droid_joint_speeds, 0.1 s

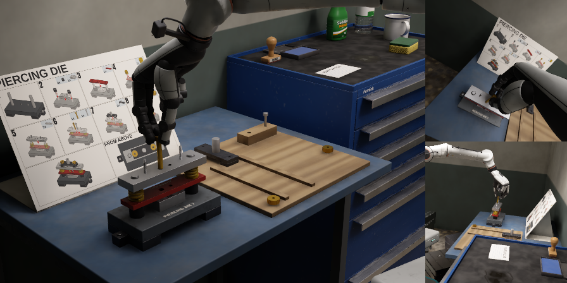R joints -49 11 84 -32 68 24, 484 470 197, -16 9 -98, 96 24 -14, 4, tips 22 54 176, 34 79 178, 8 80 178, -14 60 80, -31 60 72. Torso joints 358. Base. Camera -554 966 645, 80 -47 -38, -51 -86 -1

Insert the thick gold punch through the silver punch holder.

[0.01, 0.00, 0.05, 0.02, -0.06, 0.02, 1.00, 0.000, 0.000, 0.000, 0.000, 0.000, 0.000, 0.000, 0.000, 0.000, 0.000, 0.000, 0.000, 0.000, 0.000, 0.000, -0.001, 0.000, 0.000, 0.00]
